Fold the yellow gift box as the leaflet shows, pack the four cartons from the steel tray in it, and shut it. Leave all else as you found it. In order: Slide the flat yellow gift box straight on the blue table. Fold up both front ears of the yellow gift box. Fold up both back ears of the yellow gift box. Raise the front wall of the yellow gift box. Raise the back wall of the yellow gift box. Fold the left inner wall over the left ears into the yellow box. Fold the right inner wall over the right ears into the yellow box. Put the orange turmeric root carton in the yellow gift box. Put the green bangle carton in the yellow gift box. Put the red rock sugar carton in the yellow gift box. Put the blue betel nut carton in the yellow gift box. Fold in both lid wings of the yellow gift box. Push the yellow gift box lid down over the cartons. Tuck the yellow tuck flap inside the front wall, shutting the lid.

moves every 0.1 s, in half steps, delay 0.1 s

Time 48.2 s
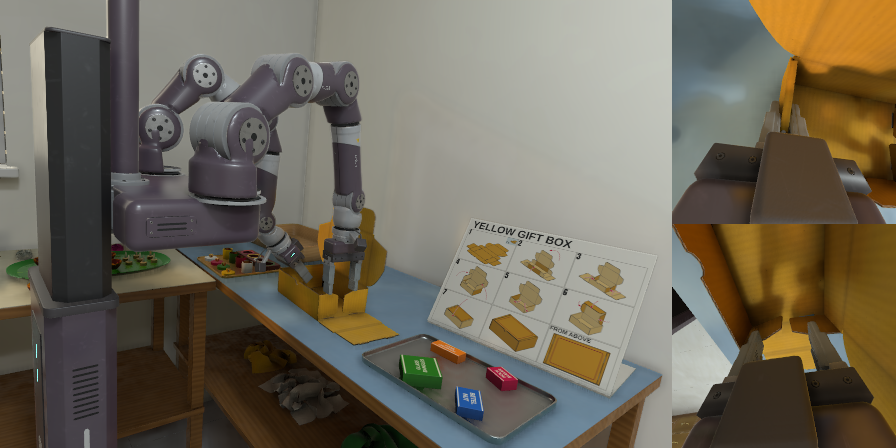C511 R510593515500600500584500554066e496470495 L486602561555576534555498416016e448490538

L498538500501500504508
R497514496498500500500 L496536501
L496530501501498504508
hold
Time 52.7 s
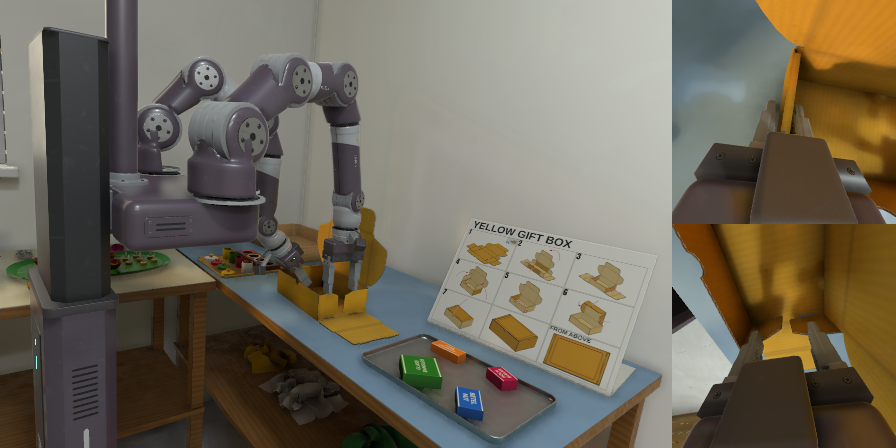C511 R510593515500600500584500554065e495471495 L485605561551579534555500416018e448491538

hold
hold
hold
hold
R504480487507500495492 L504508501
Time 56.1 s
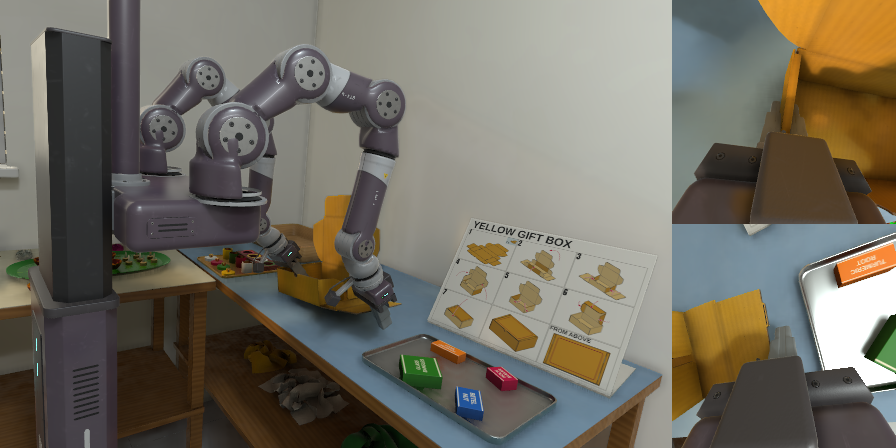C511 R534599487535585539555515418000e517482466 L485604563558577527555488417013e445491542

R470494547530500519513 L504514491518500507500
R478490533529500513500 L503514493
R485486519530502506533 L501512496505498495500
R491484514525504501500
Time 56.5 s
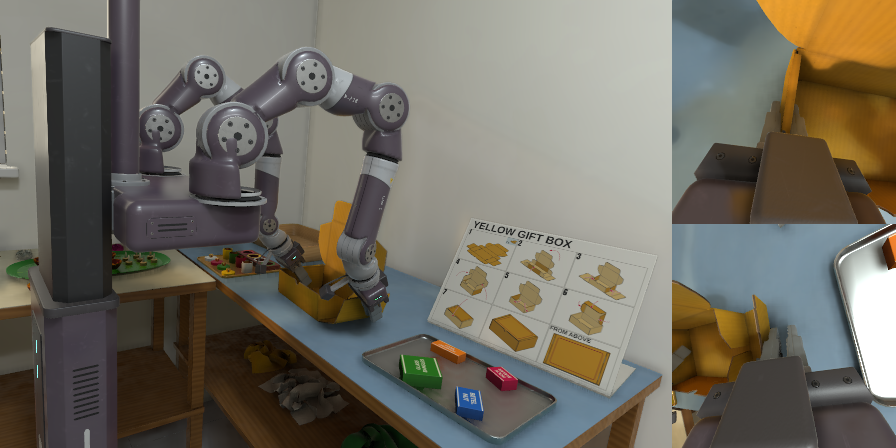C511 R529598495527578556551538423028e519484464 L485605562552579533554500416013e447491538

R489482516522506498525
R484484523518506497500 L499512496
R479488530516506497511
R473496540515504501500
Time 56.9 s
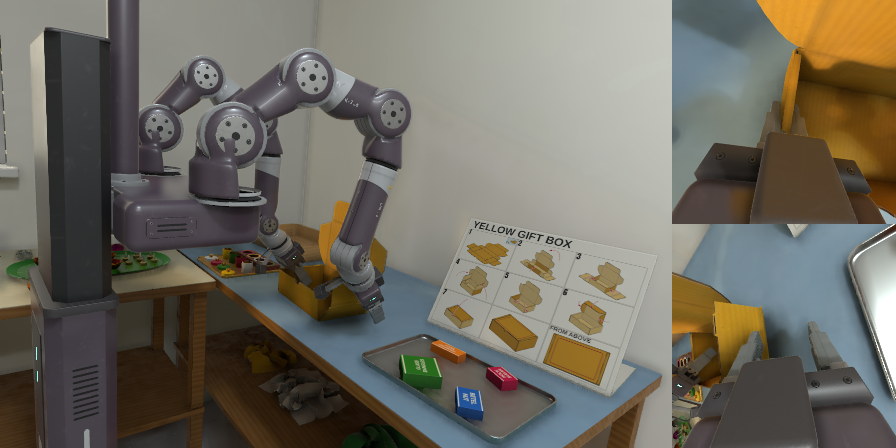C511 R527594498531568566548549427077e518487465 L485605562551579534554500416013e448491538

R470500545514500508500e489520539
R465498550519498513500e493520538
R463490552521498514490
R466480547
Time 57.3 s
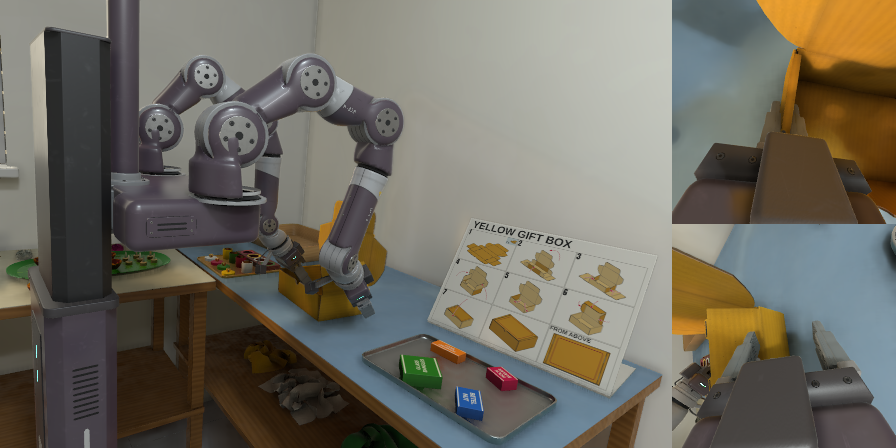C511 R521593508528561575543562434077e516491472 L485605562552579534554500416013e447491538

R470476543500498500485
R473486538486498491500
R479500530474498483493
R487512517467500478500 L499512496
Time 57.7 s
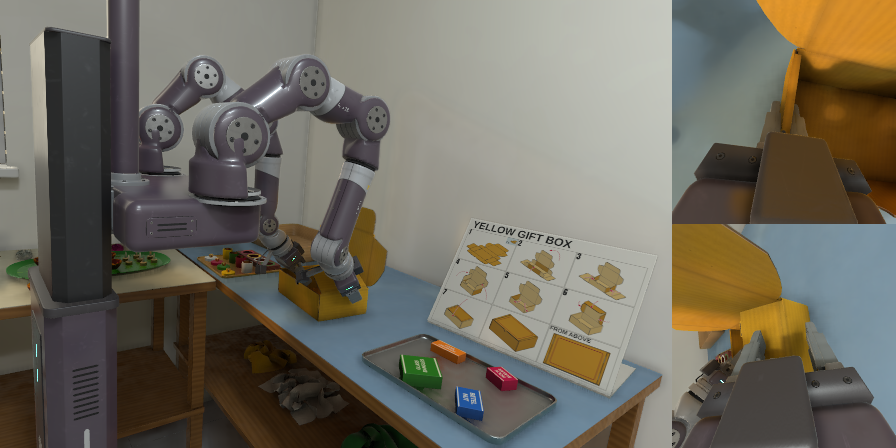C511 R515590516528562573545559433052e507486484 L485605562552579534554500416013e448491538

R495522505467500476496
R500530498465500476500
R503534495465500476493
R503534495465500478500
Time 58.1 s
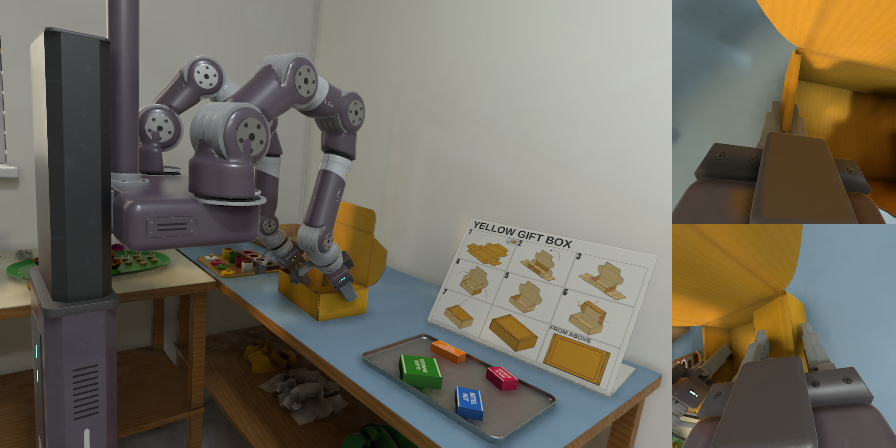C511 R514595518539572557552533422042e496486494 L485605562552579534554500416013e448491538

R502536491465500478489
R502532491468500480500
R504526489470502481493
R508512486474502483500
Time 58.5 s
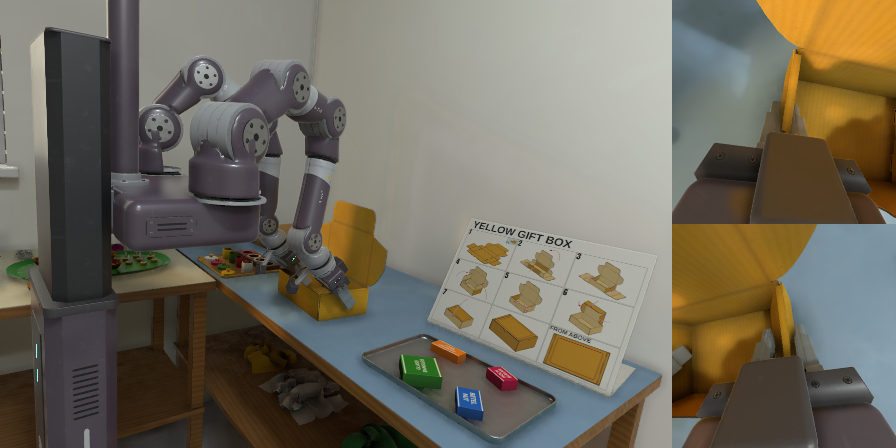C511 R515601517551576540556506417025e487489501 L485605562552579534554500416013e448491538

R510508480475502485490
R514508477480502490490
R513508475482502491490
R512508475482502491490
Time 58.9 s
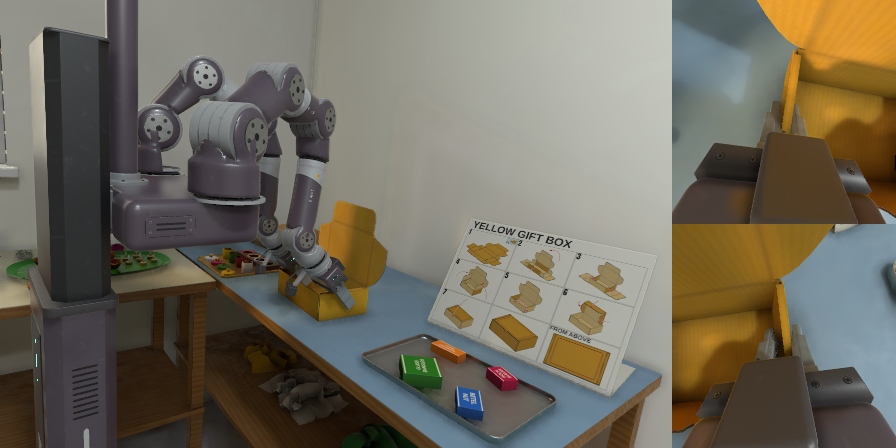C511 R515601516556576533556495417021e485489503 L485605562552578534554500416013e448491538

R510510480484502493490
R509510484487502494492
R508510486491502496493
R508510486491500498493
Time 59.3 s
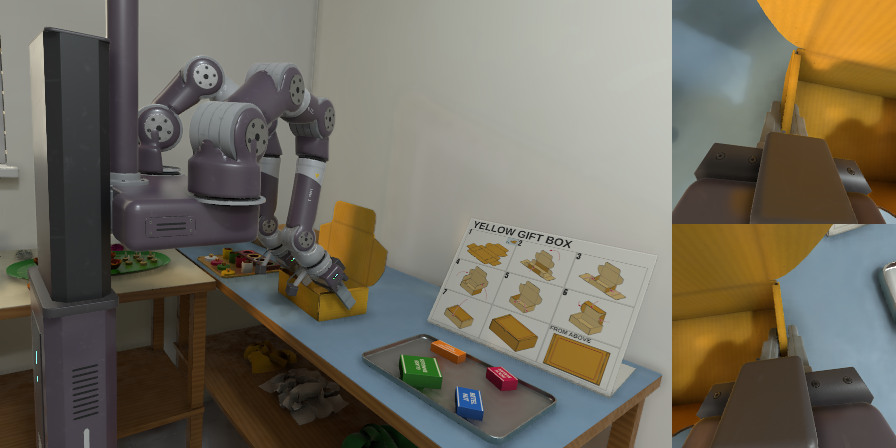C511 R516601515558576530555491417014e485489503 L485605562552578534554500416013e448491538

R508510486491500498493
hold
R508510486491500496500
hold
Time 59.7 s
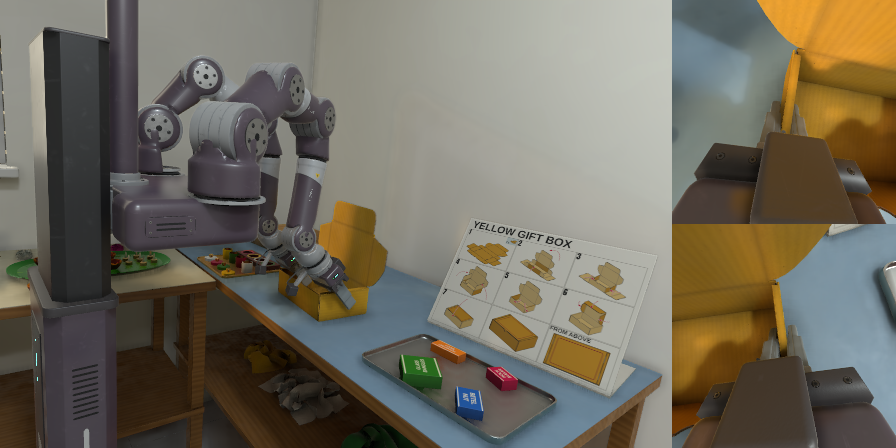C511 R516601515557576531556492417013e485489503 L486605562553578534554500416013e448491538

hold
R505522495496502499508
R504532501503504504500
R503538504505502505508
R503538504505500505500
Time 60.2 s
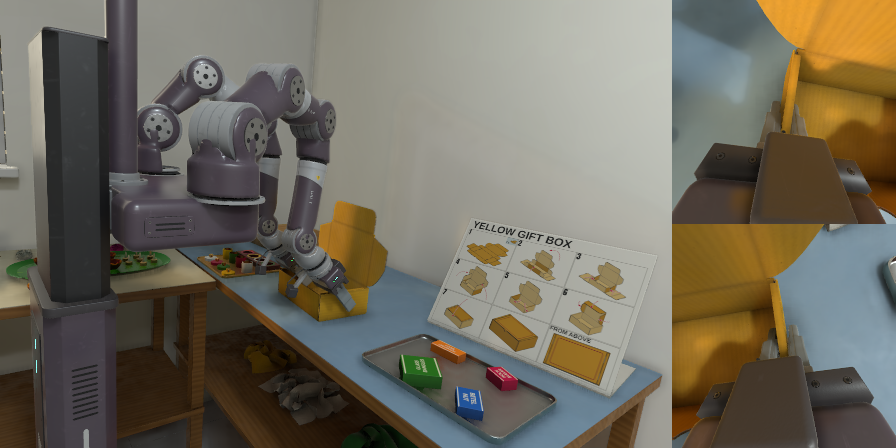C511 R516604515555577532554496416015e486491503 L486605562552578534554500416013e448491538

R503528504504500501500
R505526505504500499510
R505526505506498497503
R507526505
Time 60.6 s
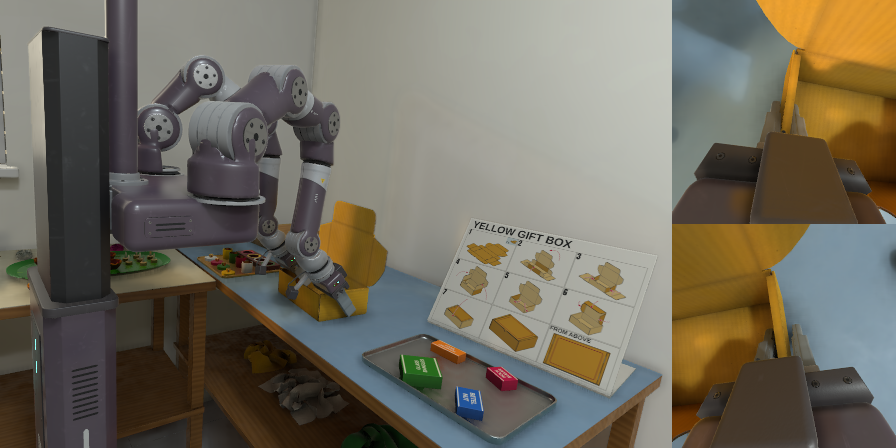C511 R515605515551580533555500416019e488491502 L486605562552578534555500416013e448491538

R507524505506500491500
R502502502500500500500 L502502502500500500500
hold
hold
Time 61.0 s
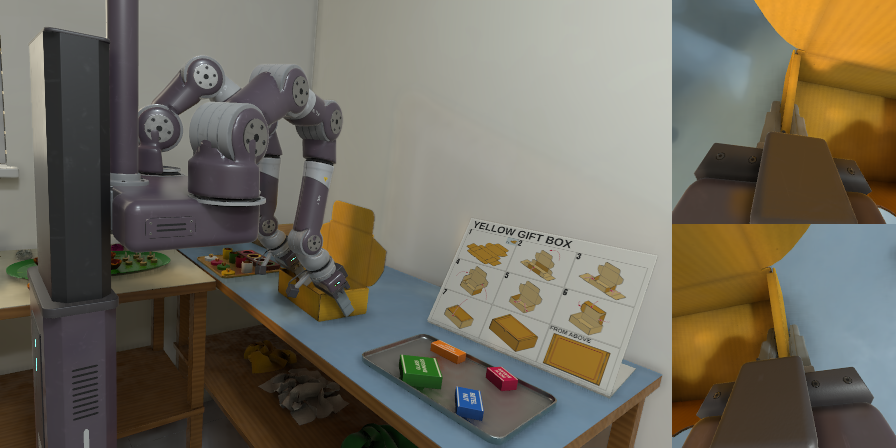C511 R515605516548582532555500417018e489489501 L486605562552578534555500416013e448491538

hold
hold
R502500500503500495508 L500498500500500500513
R502490500 L500486500
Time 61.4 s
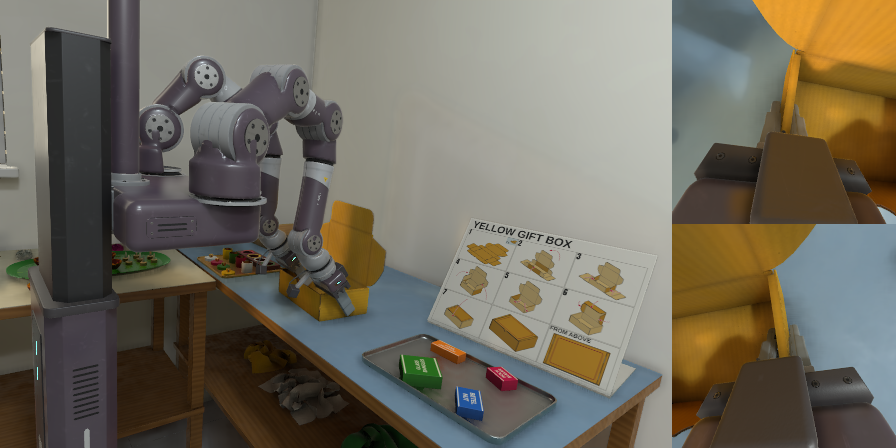C511 R515605516549581532555500417026e488490502 L486605562552578534554500416026e447491538

R500478498502498500500 L500466498
R493464495510492508500 L488438490501510506500
R488452490516486519500 L477416486503522514500
R480432481516500529500 L469412496510540529500
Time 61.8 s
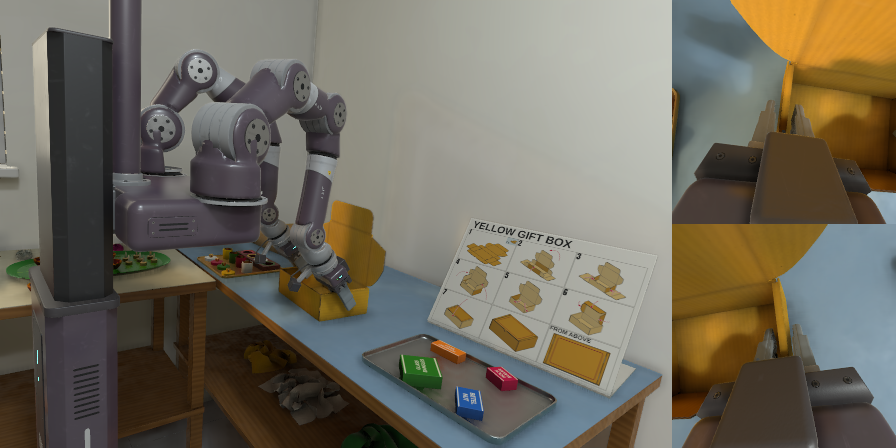C511 R514598515542582540559508420026e492483497 L484593561551580531548503412026e444478537

R482418473513522536504 L466418513517556544500
R517440454505544534500 L463436542518564551500
R555474438499554529505 L465454562516562552500
R563496445498548521500 L472468556510550541500
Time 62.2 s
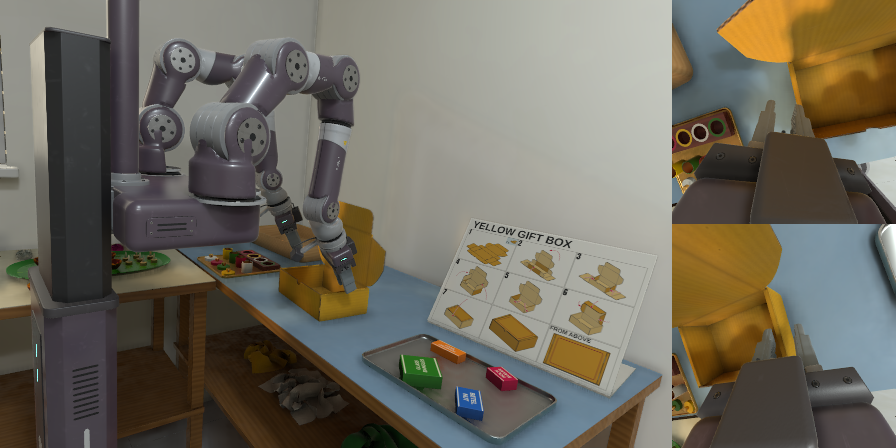C511 R517587506532588535533524409033e498467486 L476579568534591523503523403026e436462540

R549502460497534515500 L483478540505536527500
R539500468496526511500 L484482534502530520500
R533498471498524509500 L482482534501528518500
R532500473498524509504 L484482532501526518500
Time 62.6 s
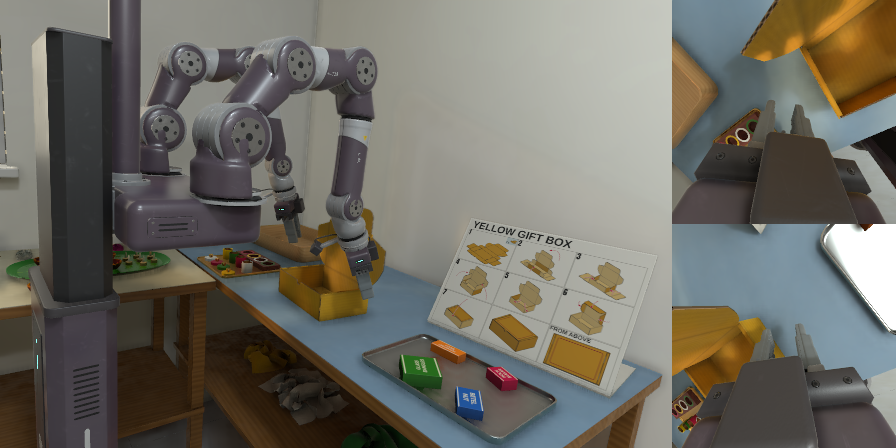C511 R526587499530592526510524403033e504465480 L473575575522596519475524406026e438456546

R530502476498522509500 L492482532501524516500
R529500480498518509500 L499486527498522513500
R525500481497516507500 L502490520498520511500
R523500483499516506500 L503490518498520509500
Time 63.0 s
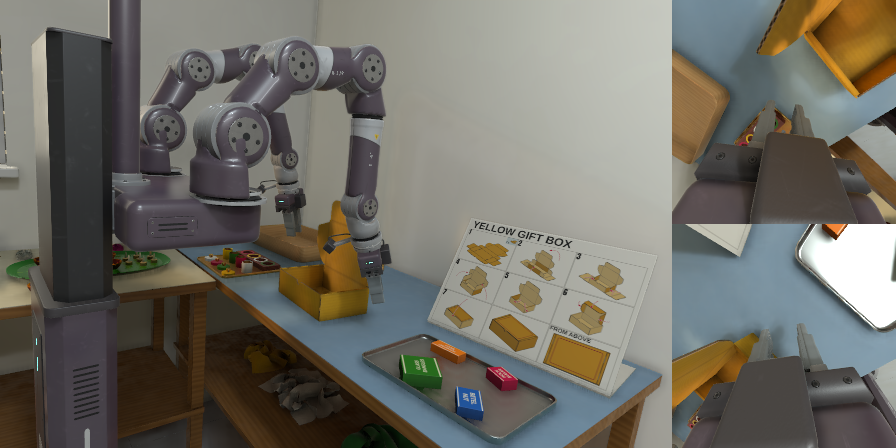C511 R533587494528594520495523403037e507465477 L473572581516598514458520411026e438455550

R523500483499516506500 L505488517498520509500
R523500483499514506500 L505488517498518509500
R524500485497514507500 L504488520498518509500
R525500483497518507504 L508488521496522511503
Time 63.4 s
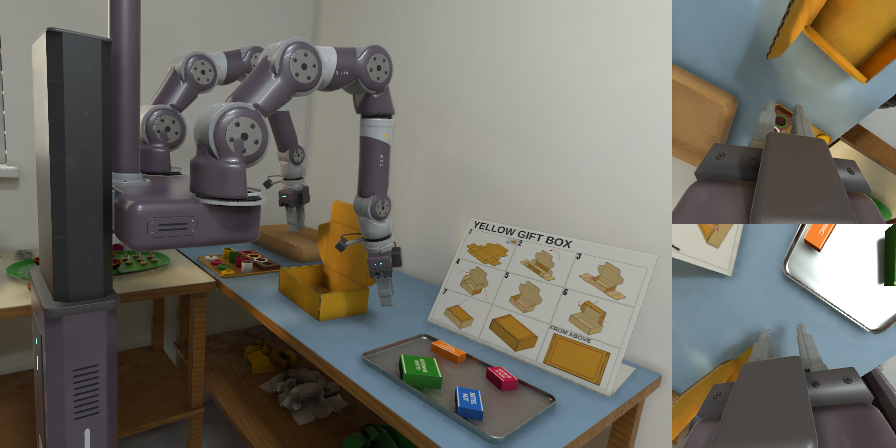C511 R538588491525595517483521404037e510465474 L474570585511599510445515418026e438456552

R549502468496532513500 L532486528491542516500
R576504453496546521504 L558482536486560521500
R595504443495554525500 L555484530487552519500
R594506441497556525500 L531490514492530512500
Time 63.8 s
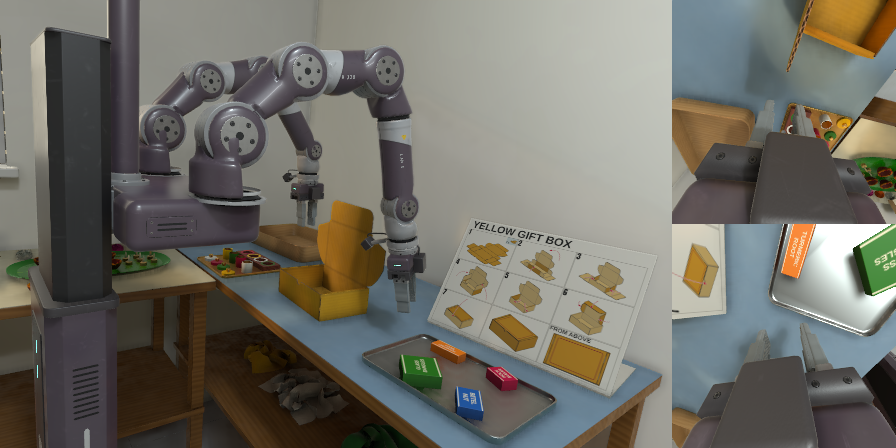C511 R552589483515599508453514413045e518468467 L483567592500600500419500441029e444463556

R585520443494556524500 L511494504497514505500
R568536454494552522500 L500496498500504500500
R543542471496536513500
R516534489498514502503
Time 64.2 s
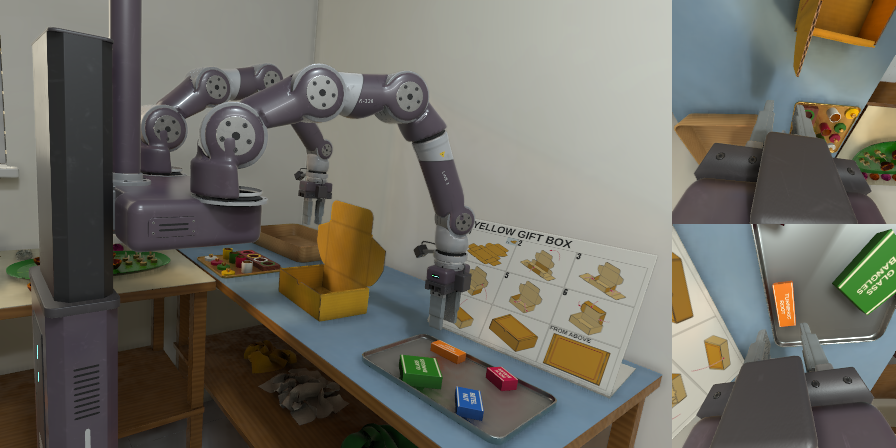C511 R567595473501600502424502435045e527481461 L485566592498600499416497446029e446465557

R500518500
L496500501
hold
hold
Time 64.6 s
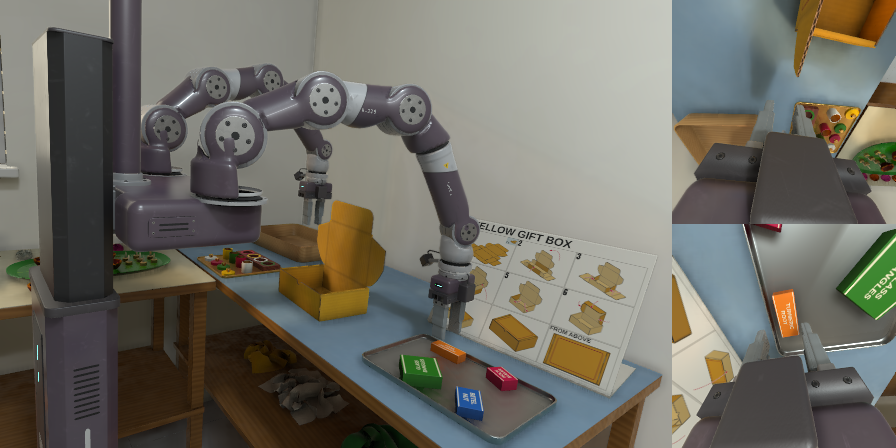C511 R567598473502600501423502436048e528483461 L485566592498600499416498446029e446465557

R498500498500500500500
hold
R498498500
hold
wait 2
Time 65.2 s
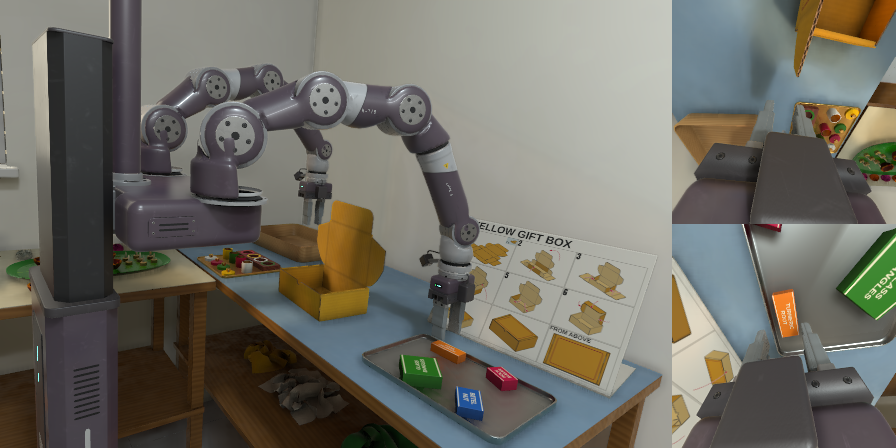C511 R567598473502600501423502436048e528483461 L485566592498600499416498446029e446465557

hold
hold
L496498499
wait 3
R493510495500500500497
R489522494500502500496
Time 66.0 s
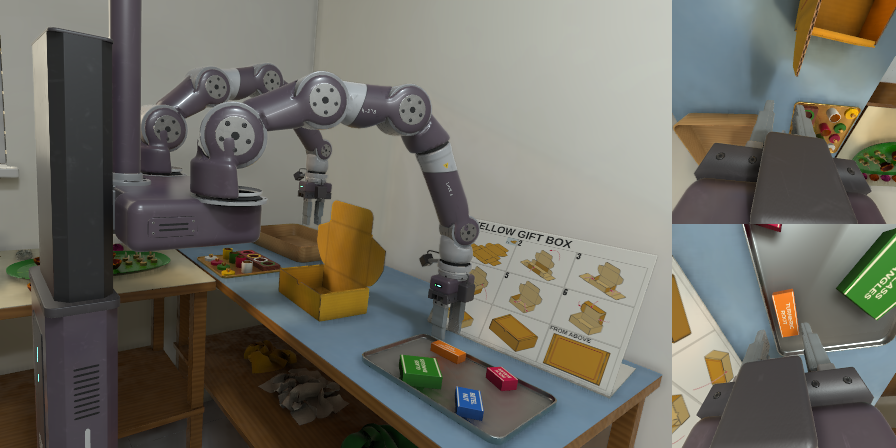C511 R567598473502600501423502436048e528484461 L485566592498600499416498446029e446465557

R491532496
R495534497
R493522493
R490506490500500498497
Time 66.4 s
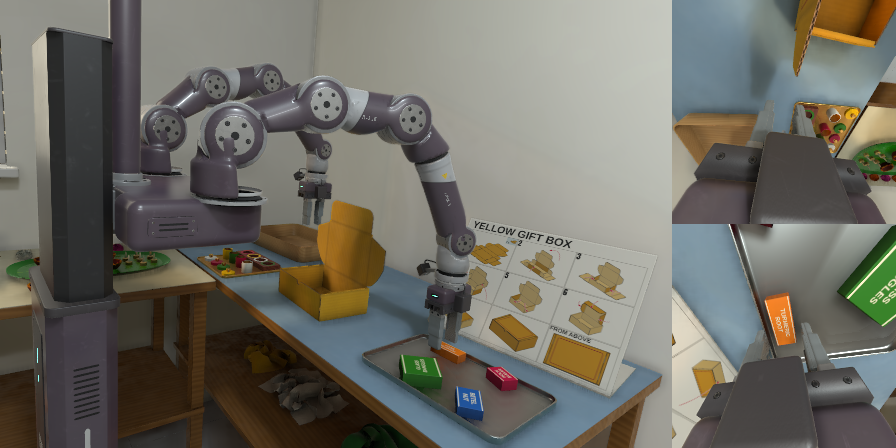C511 R566605472501600501423502436044e529489461 L485566592498600499416498446029e446465557

R490504492
R495508497500500500497
hold
R498502500500500500497
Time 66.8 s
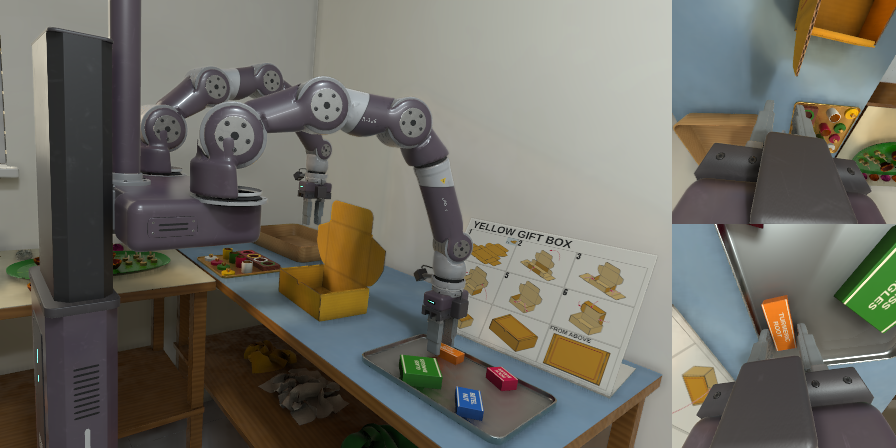C511 R565607471502600501423502436038e529490461 L485566592498600499416498446029e446465557

hold
R498498498500500500497
hold
R498498500500500500497
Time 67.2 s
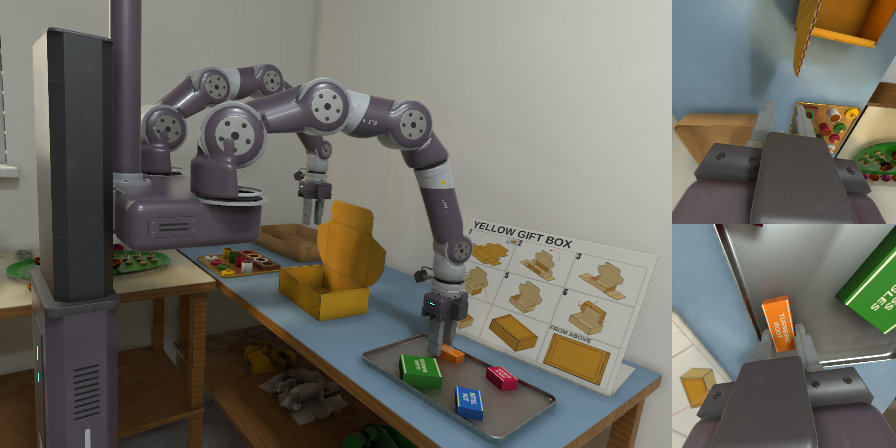C511 R565607471502600501423502436032e529490461 L485566592498600499416498446029e446465557

hold
hold
hold
R498492498
R498478498
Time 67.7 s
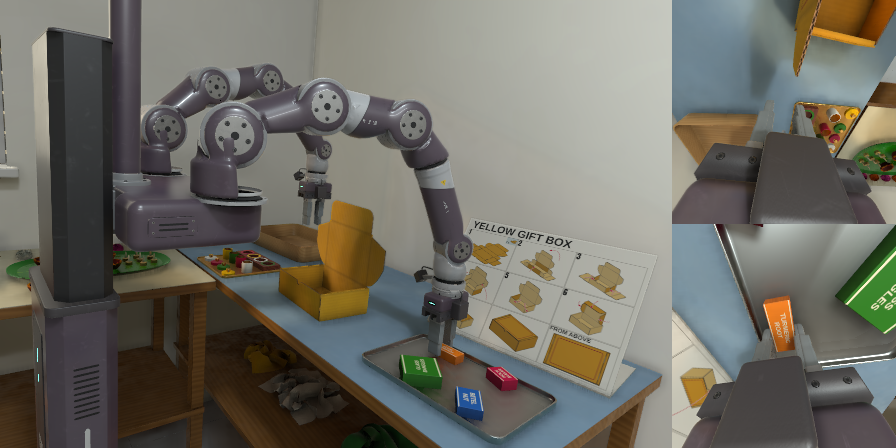C511 R565607471501600501423501436029e529489461 L485566592498600499416498446029e446465557

R498456500500496498500
R496430501500490498500
R482422510500480500500
R460434524500470500500
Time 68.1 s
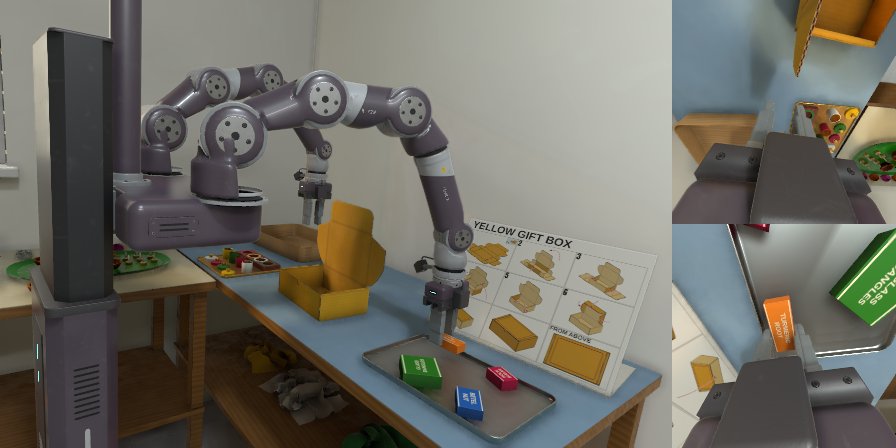C511 R564596471502600501426502433029e526478461 L485566592498600499416497446029e446465557

R440456538500464500500
R430476546498462500500
R424490549498462500500
R422494550498462502500
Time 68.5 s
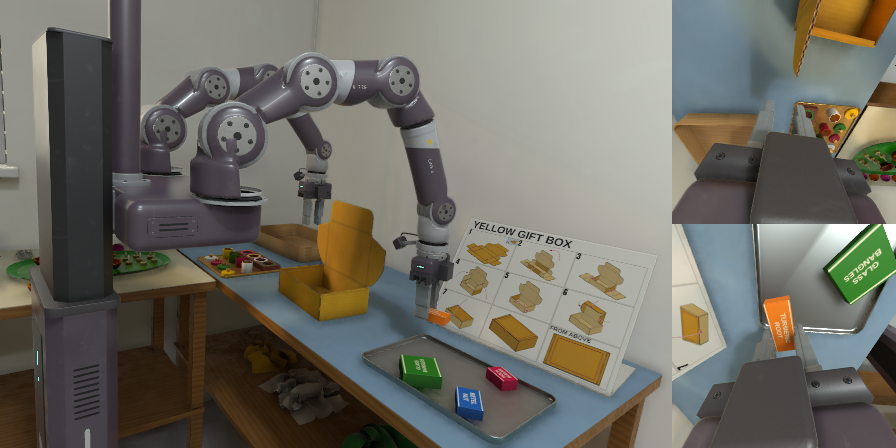C511 R552588480503600501446502416029e519469468 L485566592498600499416497446029e446465557

R422494550500462502500
R422494552500462500500
R425494555500462500500
R428496559500462500500
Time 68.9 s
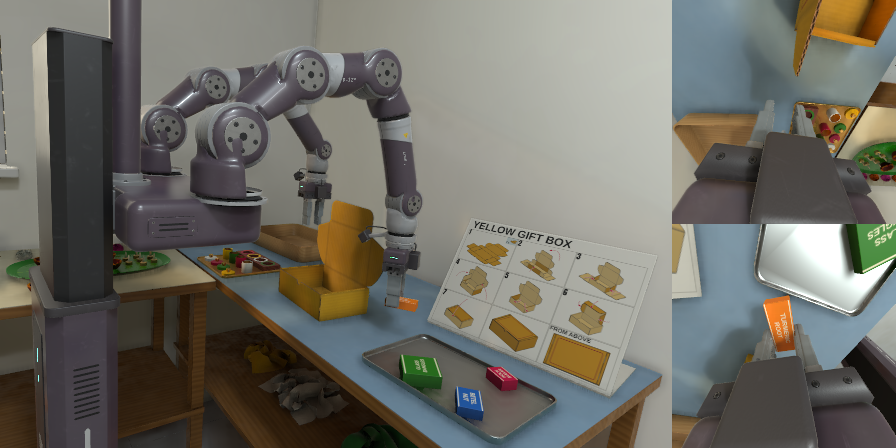C511 R536588491502600501471501404029e510466477 L485566592498600499416498446029e446465557

R433496562500462500500
R435496566500462502500
R438496571500460502500
R443498574500460500500
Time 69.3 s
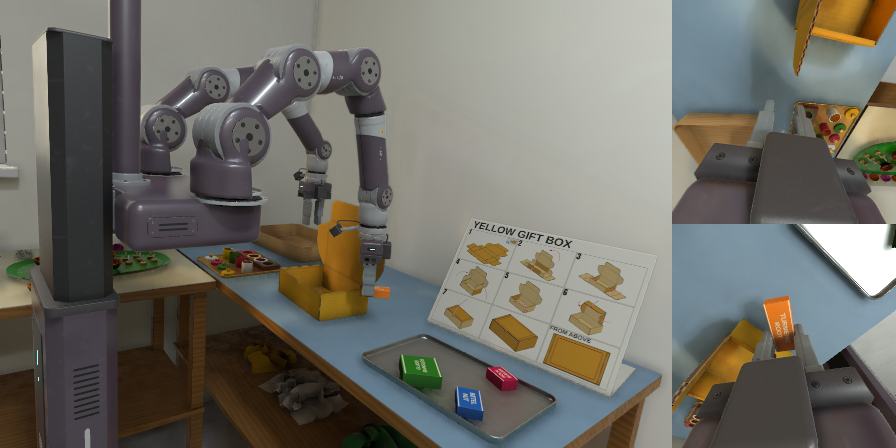C511 R522587504502600501499501400029e501465487 L485566592498600499416498446029e446465557

R447500575500462500500
R447500575500462500500
R447498575500462502500
R448498577502462502500
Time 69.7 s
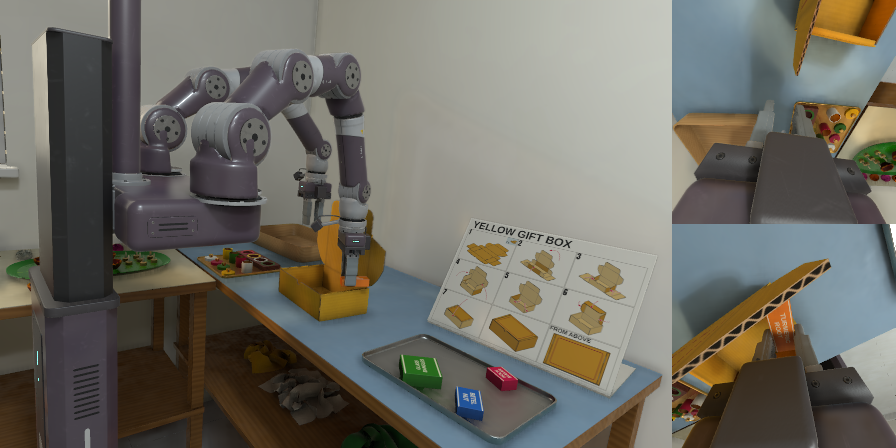C511 R512587520502600500527499404029e492467496 L485566592498600499416498446029e446465557

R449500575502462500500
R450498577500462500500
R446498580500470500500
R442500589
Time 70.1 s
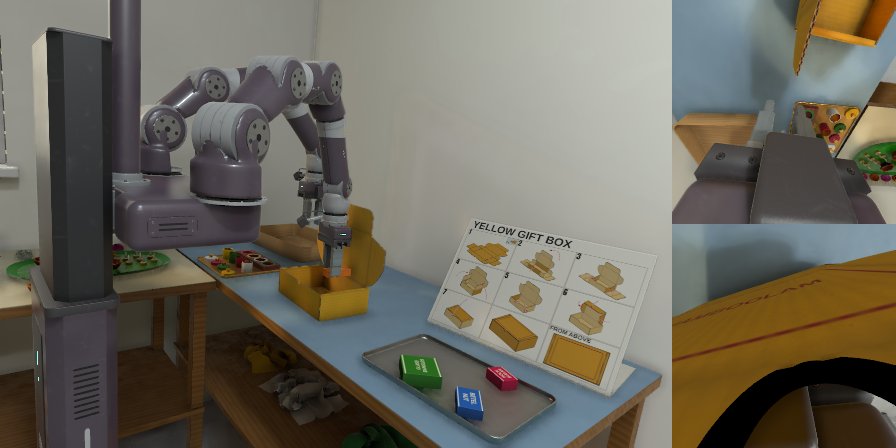C511 R501587536502600500552499414029e483471504 L485566592498600499416498446029e446465557

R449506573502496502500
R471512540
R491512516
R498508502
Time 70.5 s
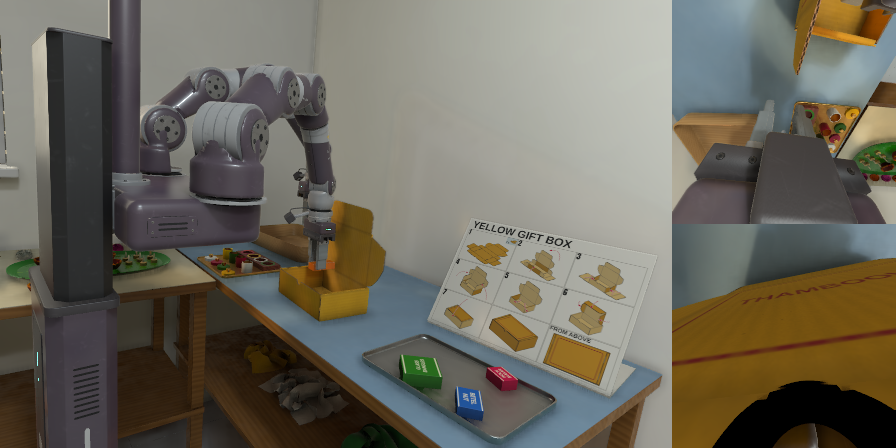C511 R493589549502600501555499417029e478477508 L484566593498600499416498446029e446465557

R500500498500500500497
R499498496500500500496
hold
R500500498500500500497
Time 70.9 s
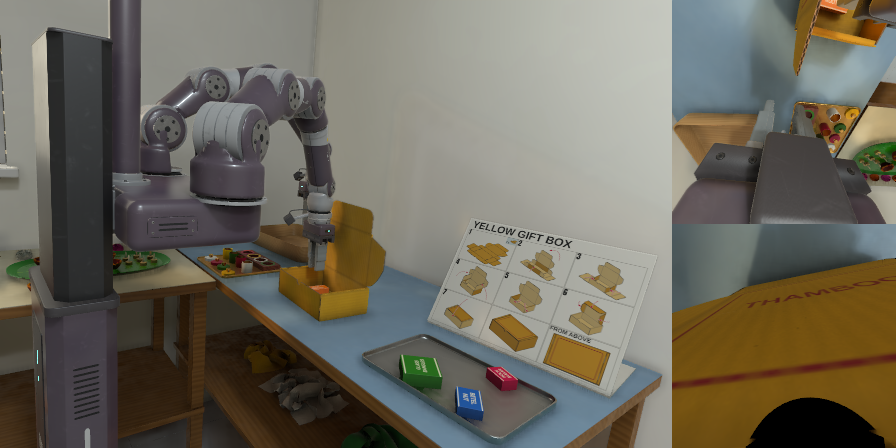C511 R493589549502600501555500417025e478477508 L485566592498600499416498446029e446465557

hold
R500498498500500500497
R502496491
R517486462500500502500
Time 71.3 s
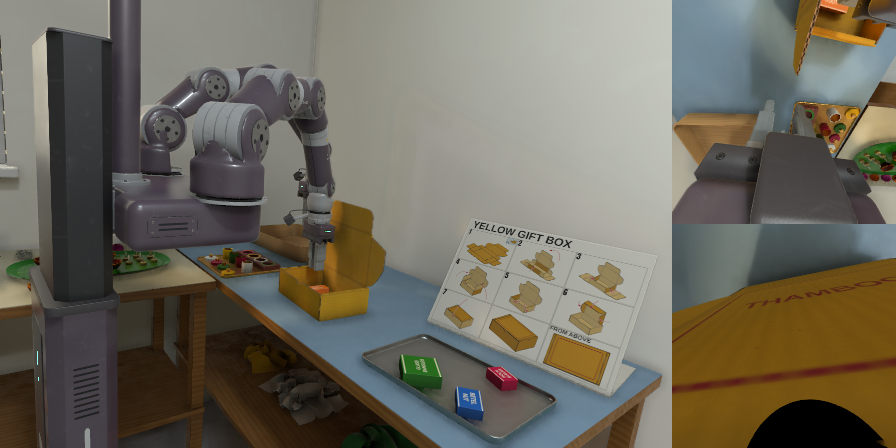C511 R493590549502600500555499417019e478477508 L485566592498600499416498446029e446465557

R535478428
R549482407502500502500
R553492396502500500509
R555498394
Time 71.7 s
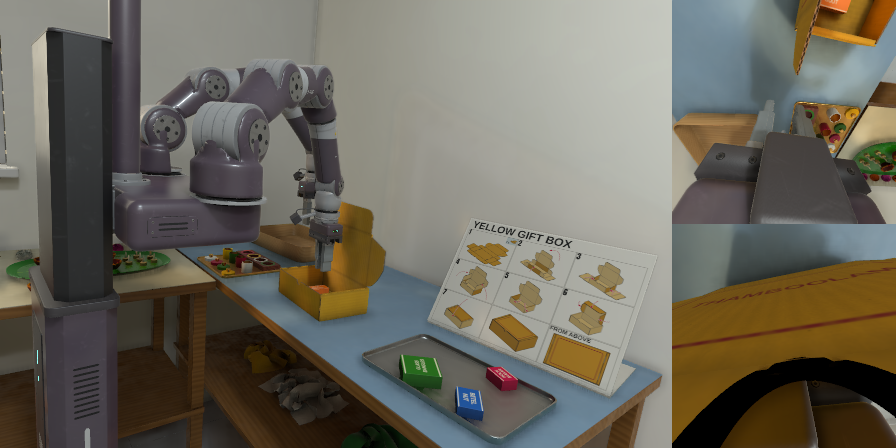C511 R501587534500600502555501417019e486468500 L485566592498600499416498446029e446465557

R553500396498500498509
R553500396
R553498394498500498510
R553498396
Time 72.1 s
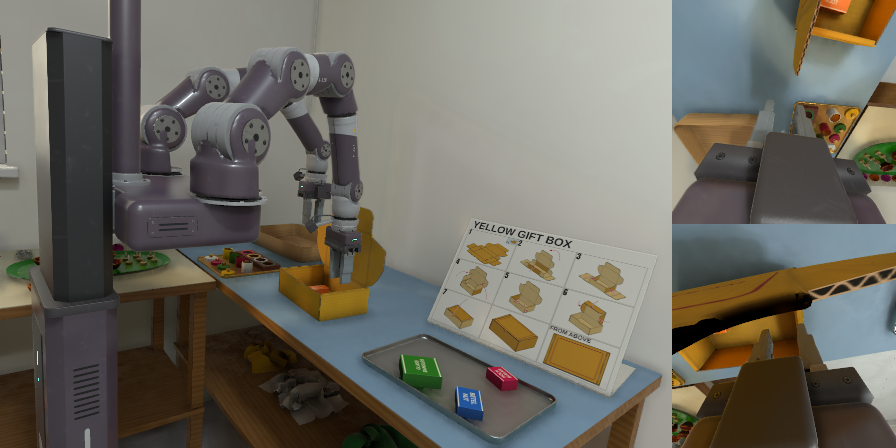C511 R512587513501600502555501417047e496464490 L485566592498600499416498446029e446465557

R553500394500504498509
R553502394500516500500
R551502394498528500509
R553504394498534500500
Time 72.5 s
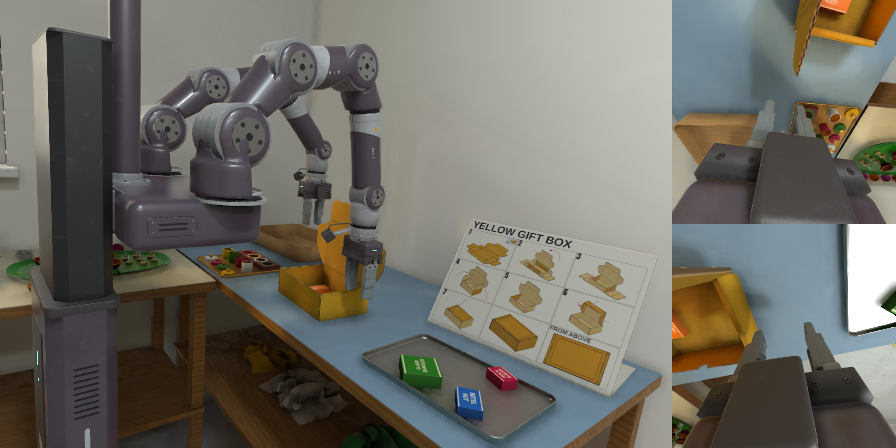C511 R523587491501600502549501413065e507463476 L485566592498600499416498446029e446465557

R551504394498534498510
R553504394498536498500
R553504394498536500509
R553504394498536500500
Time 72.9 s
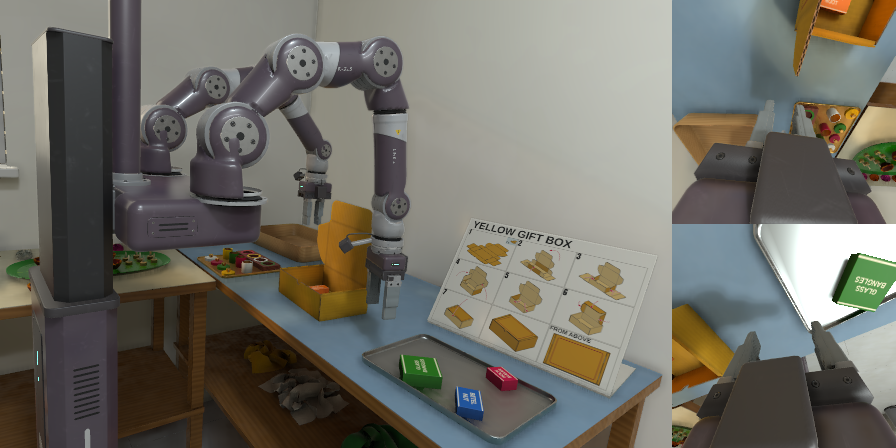C511 R533588469501600501526501403084e516464460 L485566592498600499416498446029e446465557

R551506394498534500504
R546524403498534500500
R539540419498532500500
R523542451498522498500
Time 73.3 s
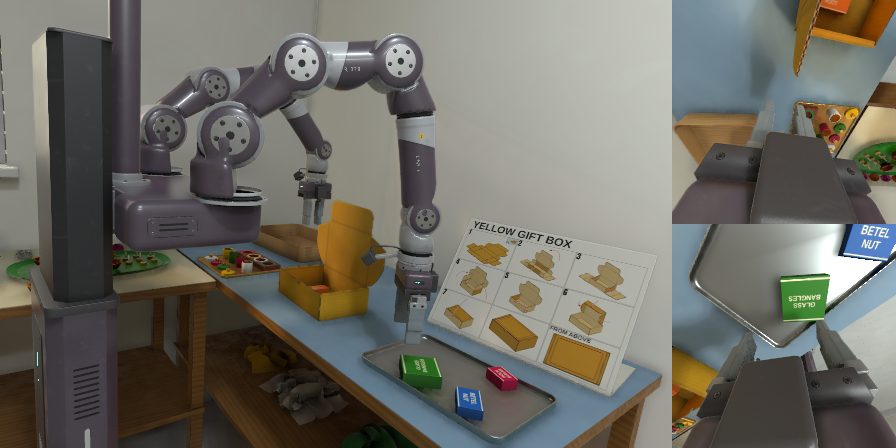C511 R543592449499600501501501400088e523470445 L485566592498600499416498446029e446465557

R510532480
R502518498
hold
hold
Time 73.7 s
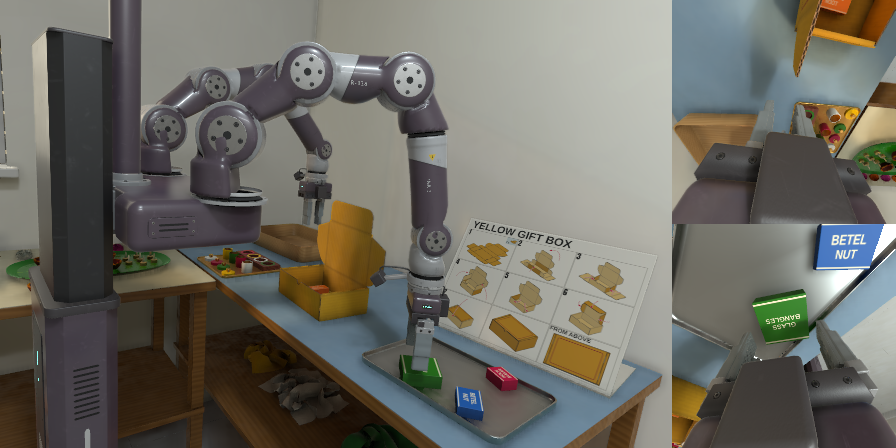C511 R545598445500600500494500400088e525474444 L485566592498600499416498446029e446465557

hold
R493508497
R489520498
R489528498
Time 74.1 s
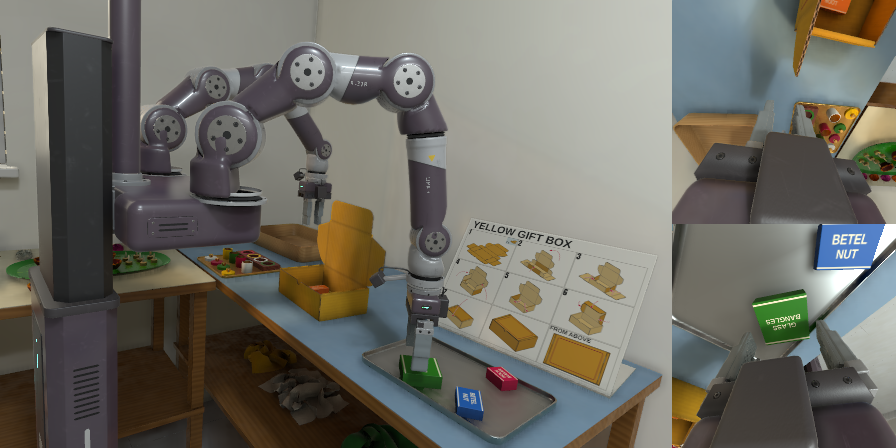C511 R545599445500600500494500400088e525476444 L485566592498600499416498446029e446465557

R496526499500500500497
R498518500
R498510500500500500497
hold
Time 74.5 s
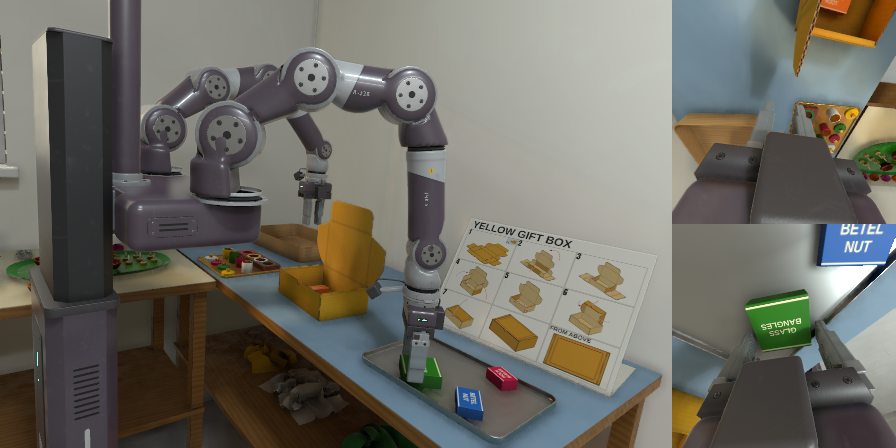C511 R544604445500600500494500400082e527480444 L485566592498600499416498446029e446465557

R498498498500500498497
hold
R498498500500500500497
hold
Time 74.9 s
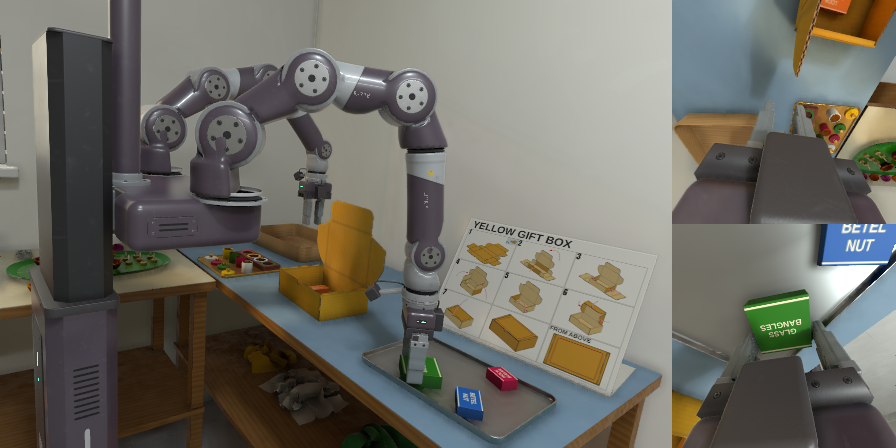C511 R544605445500600500494500400076e527480444 L485566592498600499416498446029e446465557

R498498500500500500497
hold
R498498500500500500497
hold
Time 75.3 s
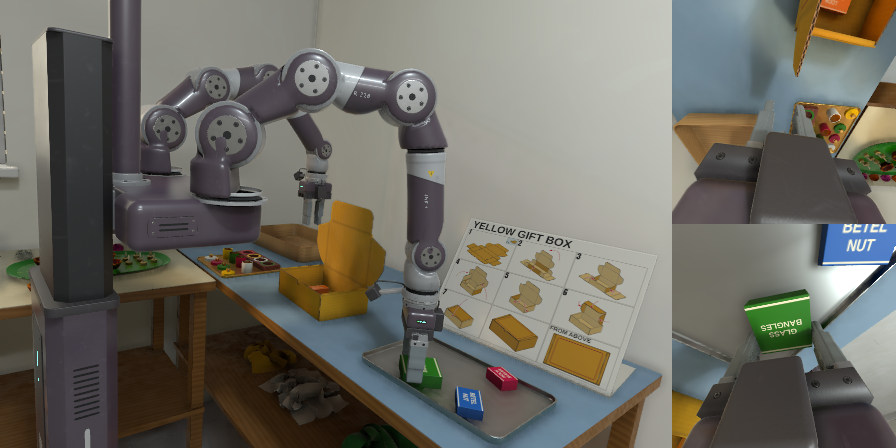C511 R544605445500600500494500400072e527480444 L485566592498600499416498446029e446465557

hold
R498496498
R498486498
R498468500
R498442502500496500500
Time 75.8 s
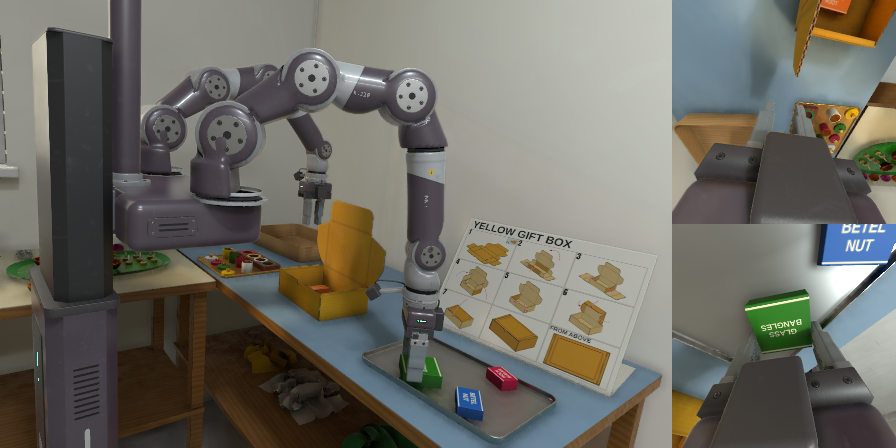C511 R544603445500600500494500400071e526477444 L485566592498600499416498446029e446465557

R494422509500492500500
R481428536500486500500
R466444566500480500500
R456466588500476500500
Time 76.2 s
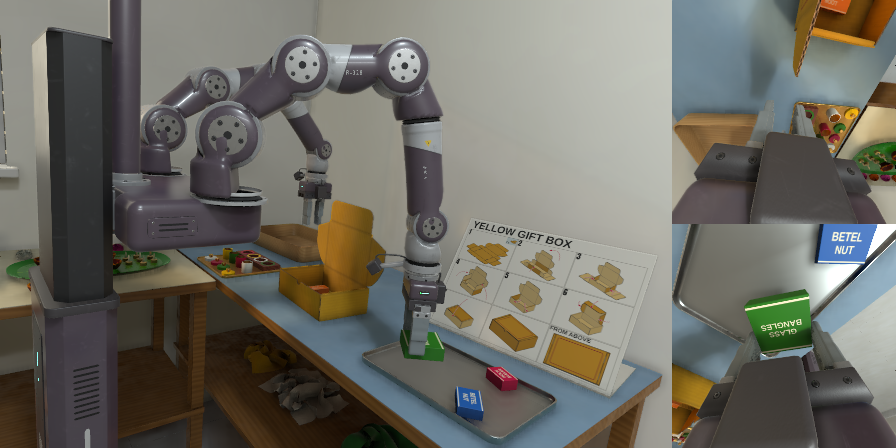C511 R543591448500600500500500400071e521467446 L485566592498600499416498446029e446465557

R452484597500476502500
R450492601500476502500
R450494601502476500500
R452494599502476500500
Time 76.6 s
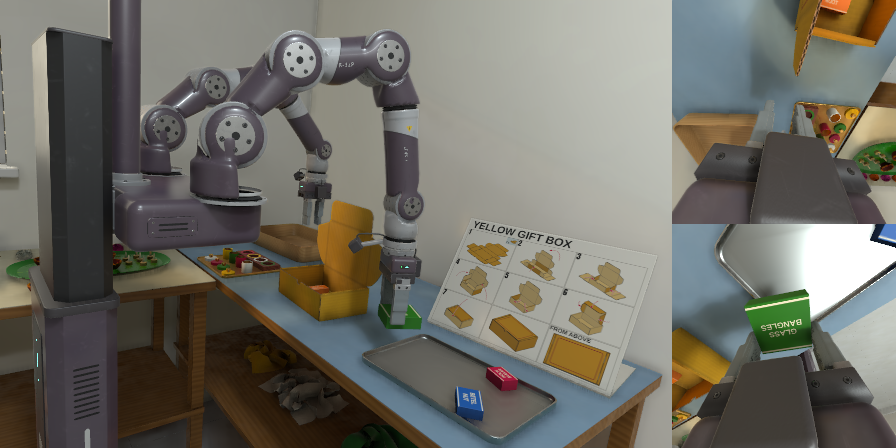C511 R533586470500600499519499402071e512462465 L485566592498600499416498446029e446465557

R450492601502476502500
R452492601502476502500
R452494601502476500500
R450496601502476500500
